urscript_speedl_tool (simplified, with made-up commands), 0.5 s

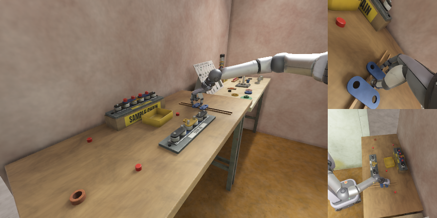R 181 322 844, 0 100 0, -77 0 64, 24, tips 13 14 104, 13 64 106, 5 37 62, -8 34 55. Base. Camera 340, -2 38 93, 100 6 0

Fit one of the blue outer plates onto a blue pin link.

speedl(in_tool([-0.001, 0.001, 0.001, 0.00, 0.00, 0.00]), a=5)
rq_move(254)
set_thumb([0.002, 0.039, -0.010])
set_index([0.004, -0.041, -0.012])
set_middle([0.002, -0.001, -0.006])
set_ring([0.000, 0.000, -0.003])
set_base([0.000, 0.000, 0.000])
